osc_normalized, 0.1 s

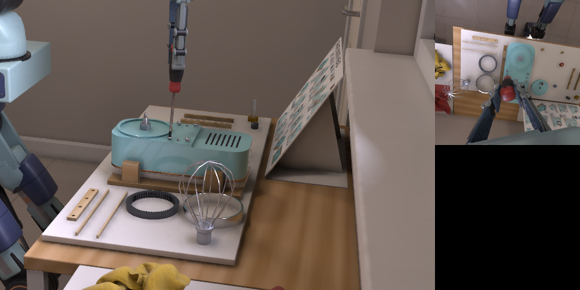R 466 -134 1024, 0 2 -100, -36 93 2, 31. Base. Camera 685 -1514 1366, -8 93 -35, 99 11 6

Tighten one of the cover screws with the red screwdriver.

[-0.001, -0.007, -0.003, -0.006, 0.003, -0.182, 0.69, 0.000, 0.000, 0.000]
